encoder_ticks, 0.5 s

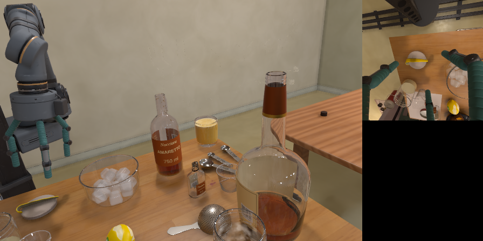R joints 74 35 14 102 -30 73 -53, -55 -456 1040, -16 2 -99, 94 31 -15, 128. Torso joints 757. Base. Camera -188 -1131 1364, 64 67 -38, 69 -72 -10
2892,2452,2211,3210,1702,2875,1444,128,757,0,0,2048

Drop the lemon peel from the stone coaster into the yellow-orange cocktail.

2977,2476,2237,3178,1810,2905,1379,128,757,0,0,2048
